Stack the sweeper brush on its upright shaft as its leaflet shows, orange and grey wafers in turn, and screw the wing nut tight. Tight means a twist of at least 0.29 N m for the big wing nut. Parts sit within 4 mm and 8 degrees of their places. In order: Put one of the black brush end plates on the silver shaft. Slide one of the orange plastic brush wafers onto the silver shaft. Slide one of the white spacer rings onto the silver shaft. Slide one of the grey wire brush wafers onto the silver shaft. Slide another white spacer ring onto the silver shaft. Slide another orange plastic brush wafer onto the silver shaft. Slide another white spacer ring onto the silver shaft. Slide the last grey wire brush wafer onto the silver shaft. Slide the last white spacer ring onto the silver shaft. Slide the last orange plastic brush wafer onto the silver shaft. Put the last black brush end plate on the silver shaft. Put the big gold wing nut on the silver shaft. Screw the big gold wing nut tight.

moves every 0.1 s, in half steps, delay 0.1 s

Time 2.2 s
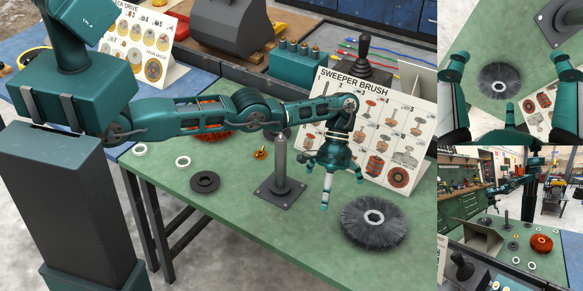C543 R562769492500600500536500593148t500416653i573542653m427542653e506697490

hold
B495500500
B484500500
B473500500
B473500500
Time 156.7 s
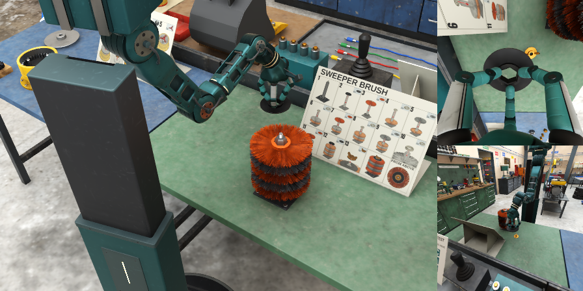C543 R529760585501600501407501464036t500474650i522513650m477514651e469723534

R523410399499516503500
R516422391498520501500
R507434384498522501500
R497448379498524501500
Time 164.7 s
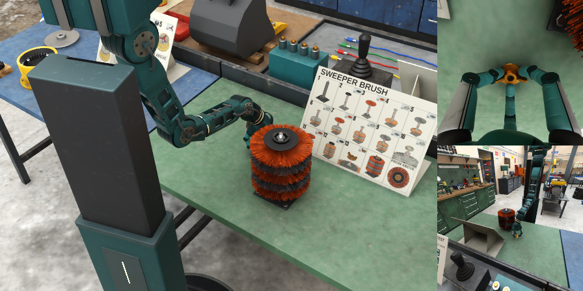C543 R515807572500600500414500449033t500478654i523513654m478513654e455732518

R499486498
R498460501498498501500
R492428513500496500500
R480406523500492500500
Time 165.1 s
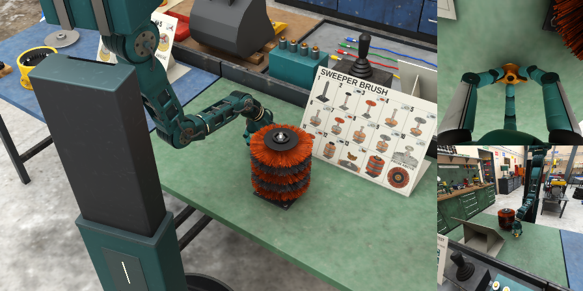C543 R515801572500600499415499448033t500478654i523513654m478513654e454732517

R470386523500490500500
R464376518500490500500
R460376513498490501500
R461386509499490503500
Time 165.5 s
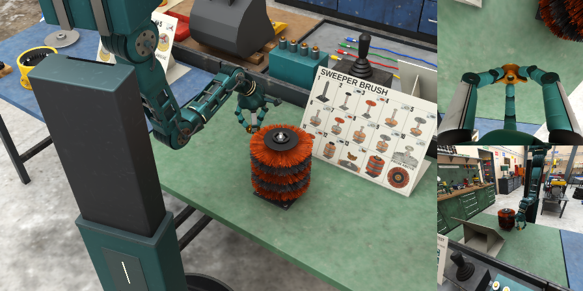C543 R509777577501600500418500442033t500478654i523513654m478513654e452733517

R468412506499492503500
R478440503499494503500
R490470501
R496490501
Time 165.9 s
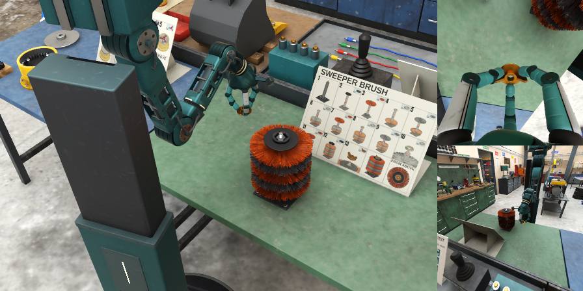C543 R503760578500600500421500438033t500478654i523513654m478513654e453732520

R500498500500500500500
hold
B499500500
B491500499
B476500497
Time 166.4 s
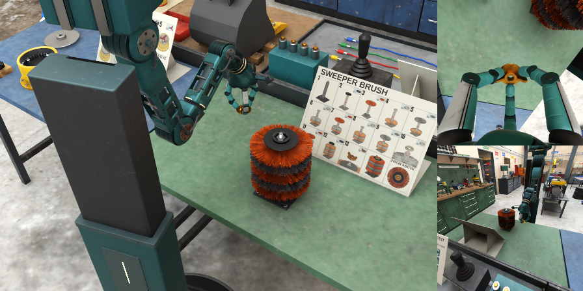C543 R503760578500600499422500438033t500478654i523513654m478513654e453732520

B460500495
B451500494
B450500494
B456500494
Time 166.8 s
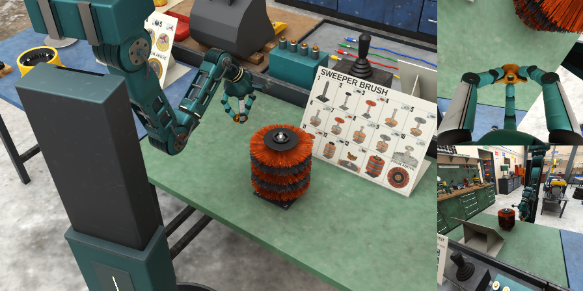C543 R499760564500600499421499439033t500478654i523513654m478513654e448732506

B468500496
R504506513 B485500498
hold
hold
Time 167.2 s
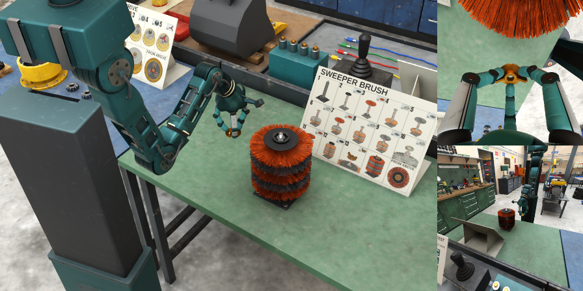C543 R494759548500600500420500440033t500478654i523513654m478513654e443732493

hold
hold
hold
R506476498500502500500
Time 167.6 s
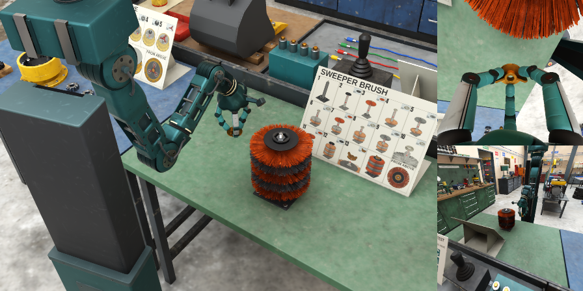C543 R495760550500600499420499440033t500478654i523513654m478513654e444732493

R518458504500506500500
R535444505500510500500
R547438497500514500500
R564440478500520500500
